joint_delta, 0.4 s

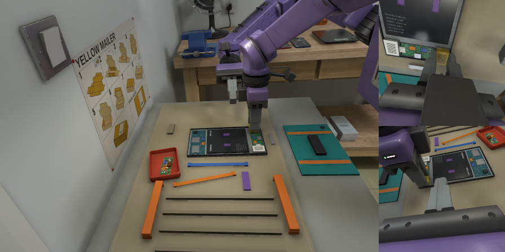R joints 123 54 40 104 15 -55 95, 494 -116 90, -2 89 -45, 100 2 0, 0. L joints 138 -9 44 94 -12 -62 75, 438 -49 44, 0 0 -100, 2 -100 0, 23. Torso joints 660. Base. Camera 522 568 449, 14 -82 -55, -99 -10 -10

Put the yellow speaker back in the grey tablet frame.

L494496496499495508498477
